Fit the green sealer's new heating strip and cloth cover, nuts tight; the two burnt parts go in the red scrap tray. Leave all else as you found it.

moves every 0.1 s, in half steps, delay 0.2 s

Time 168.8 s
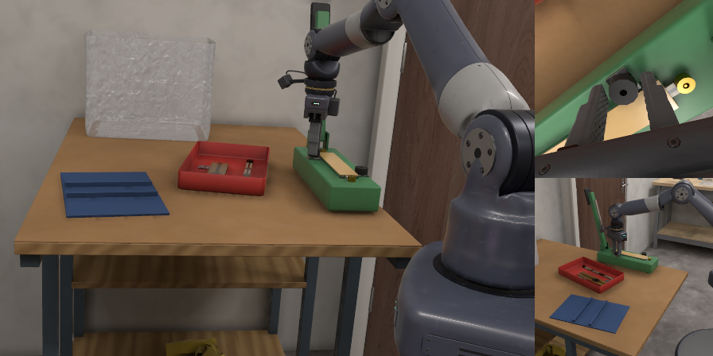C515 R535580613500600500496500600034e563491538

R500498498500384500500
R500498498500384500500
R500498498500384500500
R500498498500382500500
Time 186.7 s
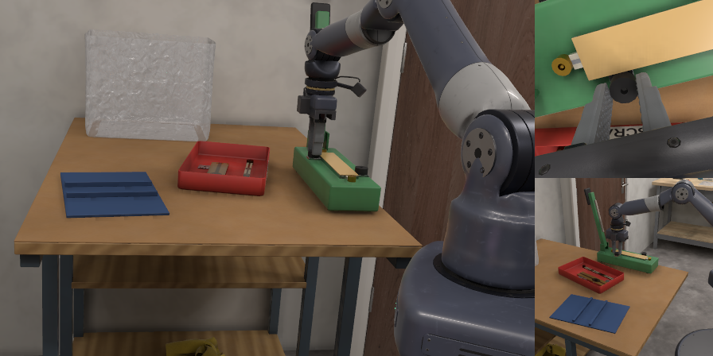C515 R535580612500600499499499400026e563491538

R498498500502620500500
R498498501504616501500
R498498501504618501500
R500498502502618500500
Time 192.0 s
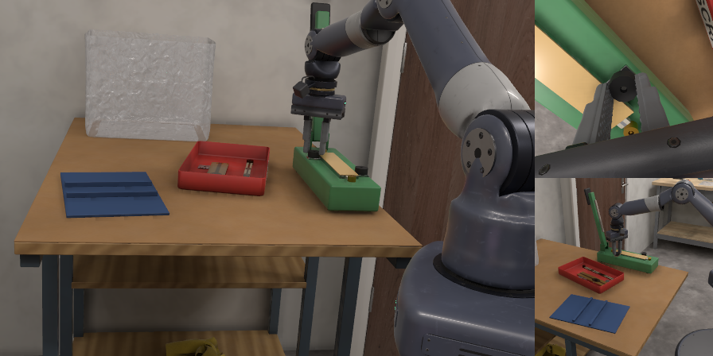C515 R535580612500600499413500549024e563491538

R498498500502616500500
R498498500502614500500
R498498500502600500500
R498498500502588500500
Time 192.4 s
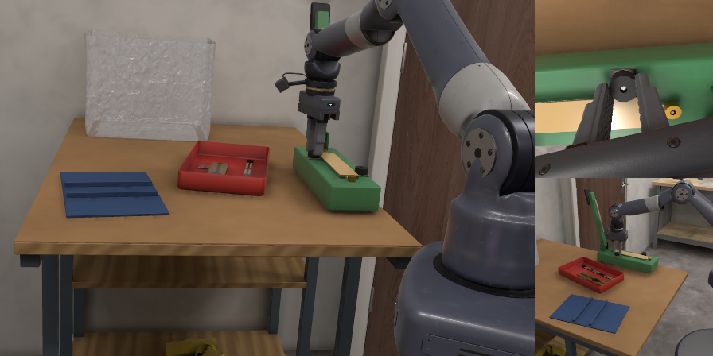C515 R535580612501600499491501600024e563491538

R500498500502572500500
R500498500502558500500
R500498500502536500500
R500498500
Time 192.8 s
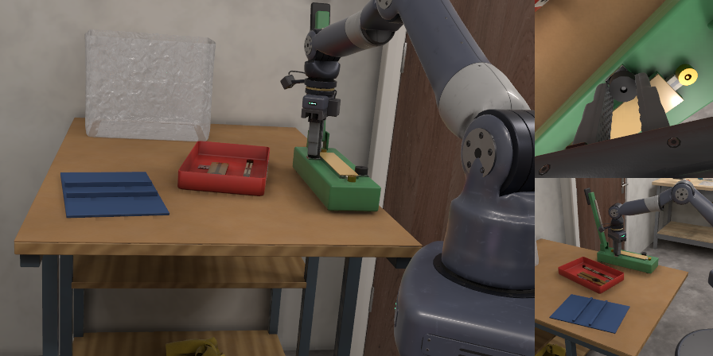C515 R535580612500600499540501592025e563491538

hold
hold
R500498500502504500515
hold
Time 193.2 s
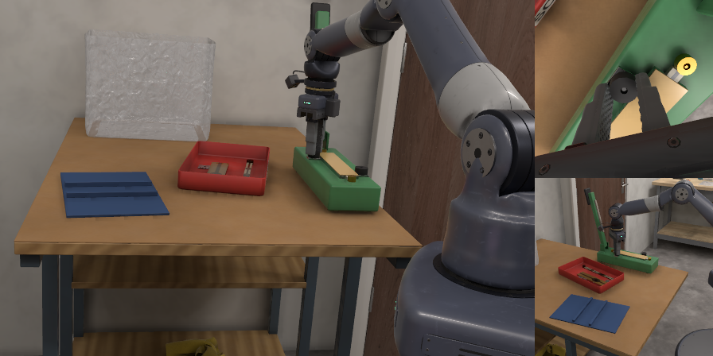C515 R535580612500600499548500588025e563491538

hold
hold
hold
hold
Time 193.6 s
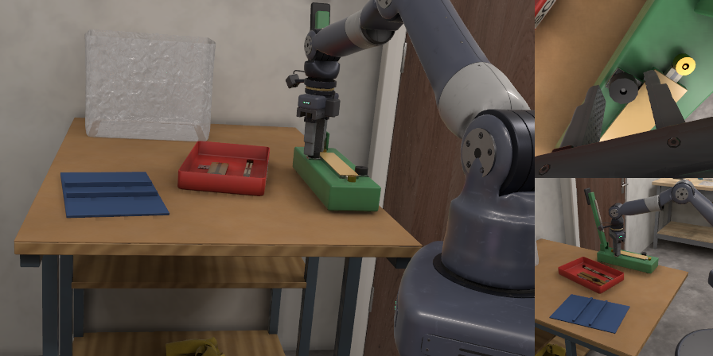C515 R535580613500600500550500587040e563491538

R501470496500500500520
R504440491502500500500
R510424476509500504500
R516424457515500506500
R523428436524500510500
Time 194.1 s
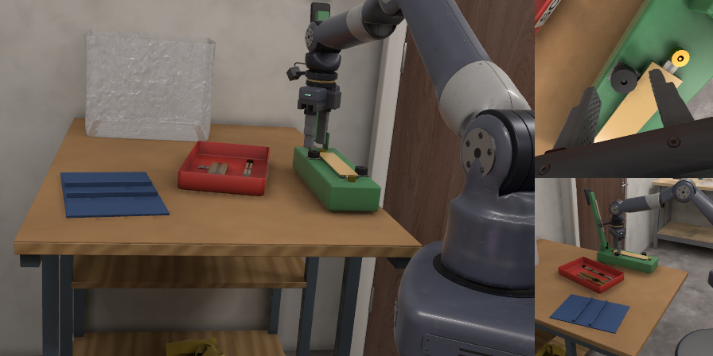C515 R535572612500600502550499587058e565484533

R526438422530500511500
R530442415532500512500
R530446417530500511500
R528450424526500510500
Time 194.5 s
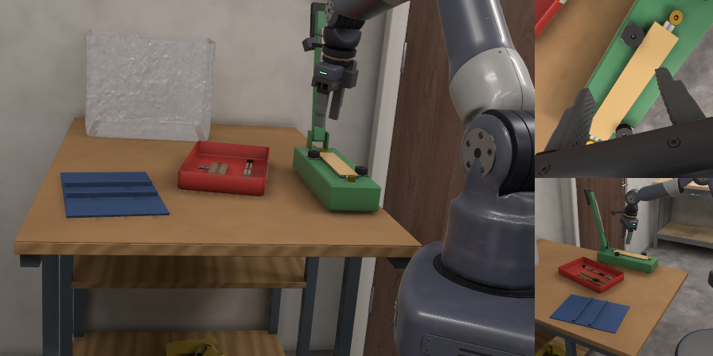C515 R541557598492597521551485585060e573461509

R522460439521500507500
R512478466512500503500
R503494488
hold
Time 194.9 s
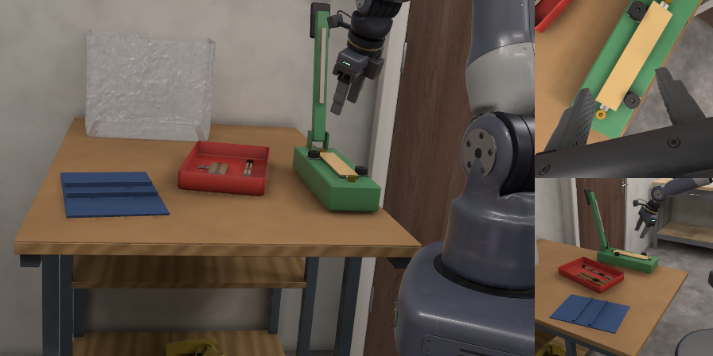C515 R546547583486591540552473581060e581453490

hold
hold
hold
R501500502
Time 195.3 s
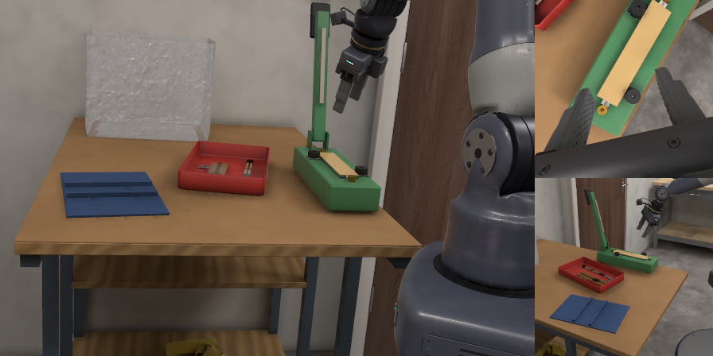C515 R546547582486591540552473581060e581453490

hold
hold
hold
hold
hold
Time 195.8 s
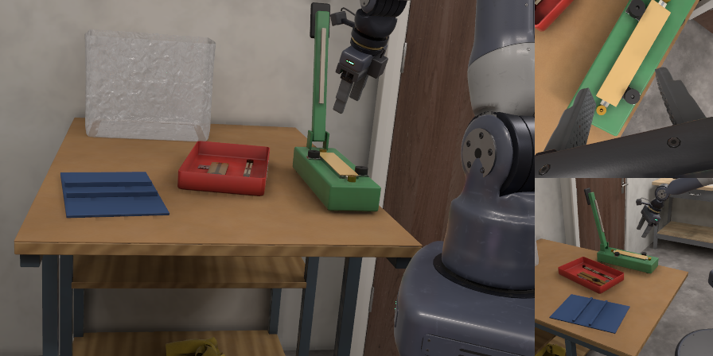C515 R546547583486591539552473581060e581453490

hold
hold
hold
hold
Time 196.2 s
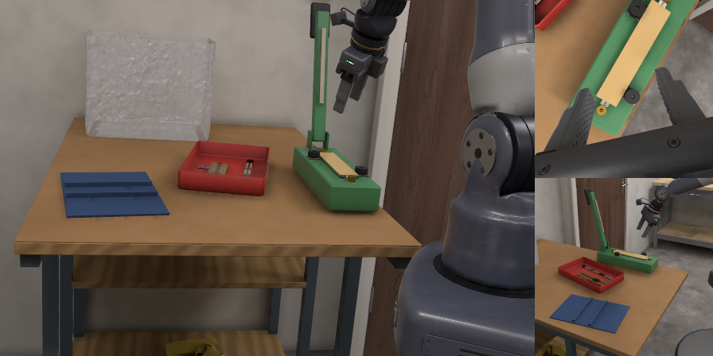C515 R546547583486591539552473581060e581453490

hold
hold
hold
hold
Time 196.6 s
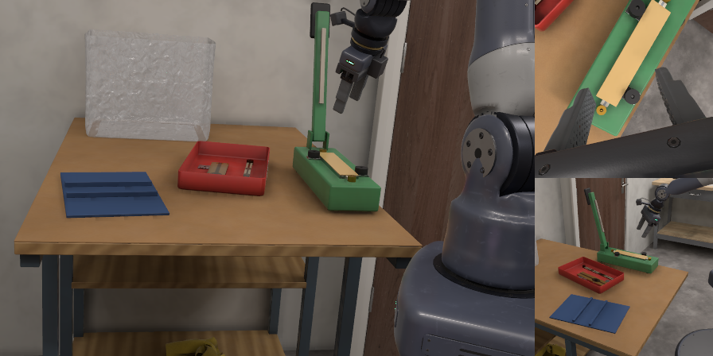C515 R546547583486591539552473581060e581453490

done
